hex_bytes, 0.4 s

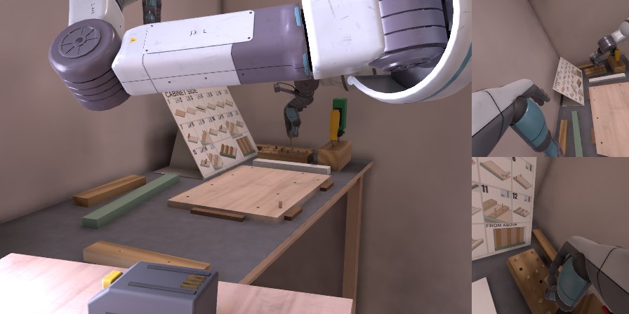R 198 322 1800, 0 100 0, -9 0 100, 0, tips 24 46 133, 27 68 135, 9 55 81. L -203 -53 1300, 0 100 0, 10 0 -100, 119, tips 21 14 152, 30 -130 154, 6 -130 154. Base. Camera 1259, 0 21 98, 100 0 0

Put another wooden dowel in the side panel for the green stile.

7D033982E7FE800409FF9800800800800800800800800800800800800800800800000800800800800800800800800800800800800
